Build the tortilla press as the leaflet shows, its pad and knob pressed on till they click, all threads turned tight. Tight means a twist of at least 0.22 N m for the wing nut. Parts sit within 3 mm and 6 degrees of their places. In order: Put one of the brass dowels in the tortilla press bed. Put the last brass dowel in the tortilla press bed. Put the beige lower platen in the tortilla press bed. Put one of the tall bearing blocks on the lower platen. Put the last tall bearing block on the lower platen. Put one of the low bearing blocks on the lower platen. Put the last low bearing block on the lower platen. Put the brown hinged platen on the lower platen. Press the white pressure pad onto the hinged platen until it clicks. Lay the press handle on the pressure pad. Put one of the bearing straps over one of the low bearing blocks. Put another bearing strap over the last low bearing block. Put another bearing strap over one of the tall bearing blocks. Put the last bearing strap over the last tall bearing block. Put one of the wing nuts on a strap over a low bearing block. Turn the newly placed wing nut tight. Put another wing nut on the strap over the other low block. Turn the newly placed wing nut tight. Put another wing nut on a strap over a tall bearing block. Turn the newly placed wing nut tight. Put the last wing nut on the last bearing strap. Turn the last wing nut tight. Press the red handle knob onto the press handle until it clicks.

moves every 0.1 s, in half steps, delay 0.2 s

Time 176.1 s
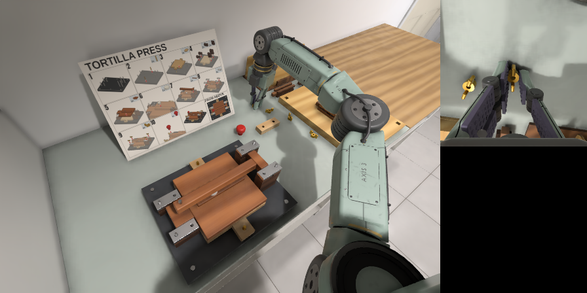C551 R541631420500600500430500571013e583579341

R488414486498518499500e479452488
R478402467498524499500e485446483
R466402450500530500500e498444478
R456414434500536500500e508446471
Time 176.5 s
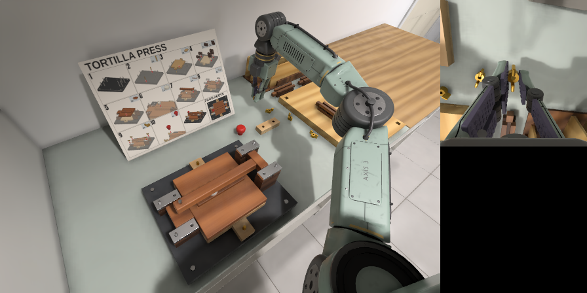C551 R539616418500600500438500578013e580569338

R447432419498538499500e516462474
R439456407498542499500e522476479
R435478402497544500500e524496489
R434492400499546502500e520498491
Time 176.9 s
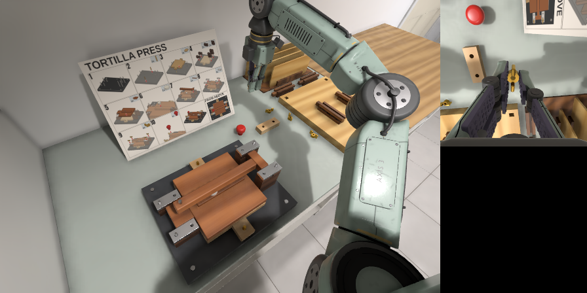C551 R529598402501600501461500592013e583560333

R432500399499550502500e514504496
R431502398497550500500e504502498
R432502399497548500500e495506506
R432500399499550502500e489500504
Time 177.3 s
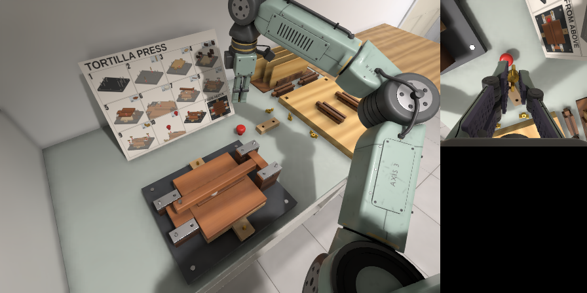C551 R514597380501600501496499600013e586559331

R430502395499550502500e480504509
R431502398499548502500e470506515
R431502398499548502500e462504515
R432500396497548500500e452508521
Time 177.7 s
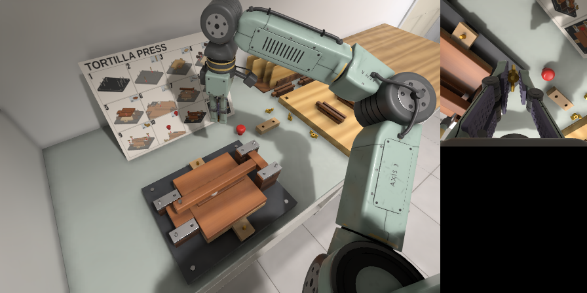C551 R500597358501600501533499595013e582560333

R431500398497544500500e446500516
R429502397499542502500e437500514
R431502398499540502500e433498510
R435500402499534502500e426504512
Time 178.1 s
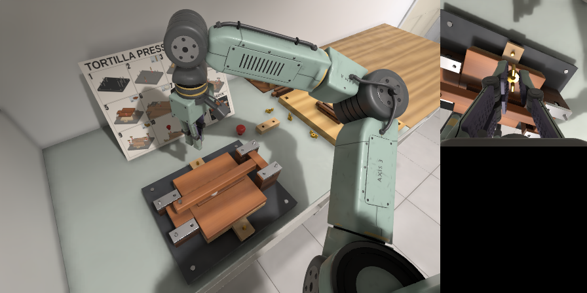C551 R485597336501600500562499578013e570559336

R441500411499528502500e428500506
R451508427499522502500e434510509
R461516443499516502500e445514507
R475522464499510502500e468510505
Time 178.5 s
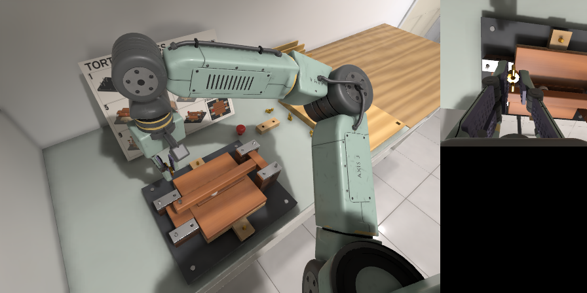C551 R472597315501600500579499561013e554560338

R488522480500506500500
R497514495
hold
R500500500
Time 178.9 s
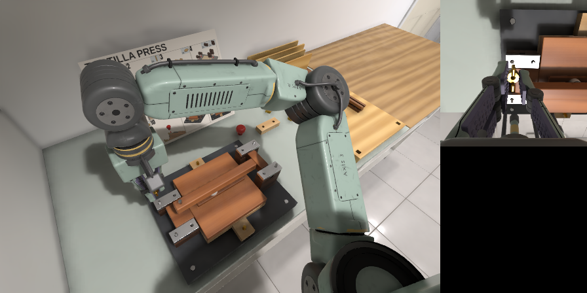C551 R467601308501600500583499555013e549561338

hold
R500502500
R500512500
R500524500
R500532500
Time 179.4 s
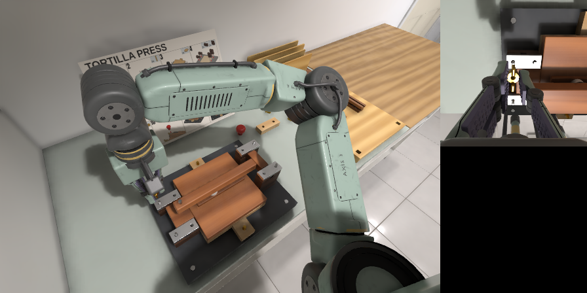C551 R467602308500600500583500555013e549562338

R500534500
R500528500
R502522501
R502514501
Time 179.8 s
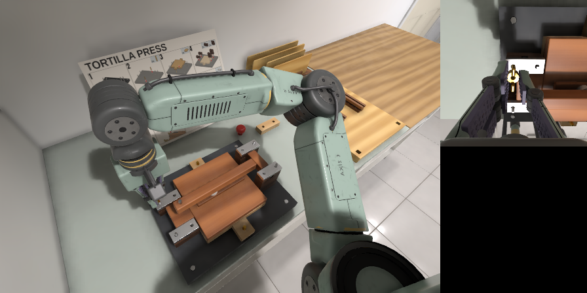C551 R467609308500600500583500555013e550565340

R500508500
R500506500
R500508500
R500508500
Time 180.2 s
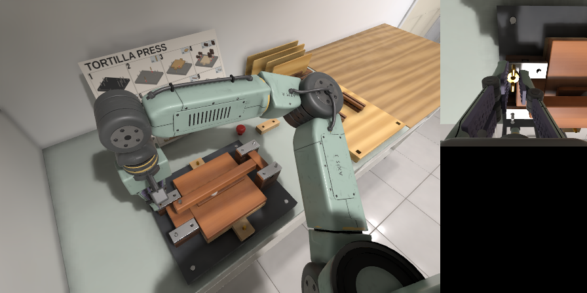C551 R467612308500600500583500555013e550566341

R499512502
R499510502
R499508502499508502500
R499504502502548501500e502504501
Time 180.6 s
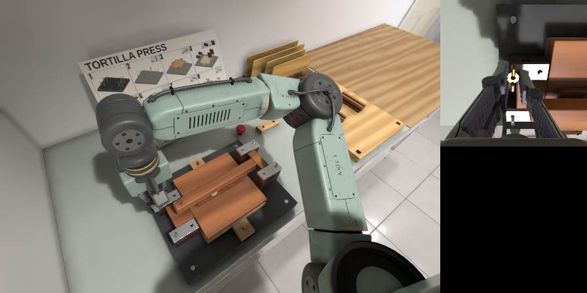C551 R467614308501600500583500555013e550567341

R499504502500590500500
R499504502500608500500e501498498
R499504502500612500500e500500500
R497504500500612500500e499502502
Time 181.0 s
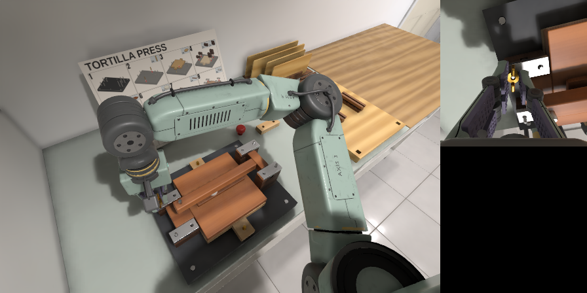C551 R467614308500600499599500514013e550566341

R497504500501604498500
R499504502500568500500
hold
hold
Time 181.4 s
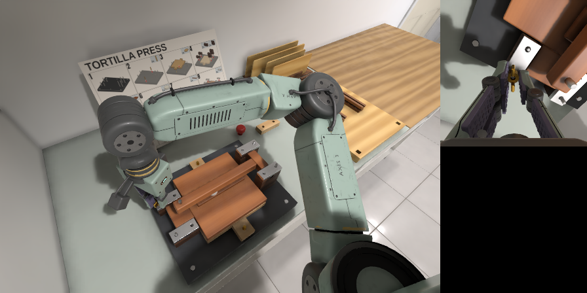C551 R467614308500600499581499441013e551564340

hold
R499504502500502500510
hold
hold
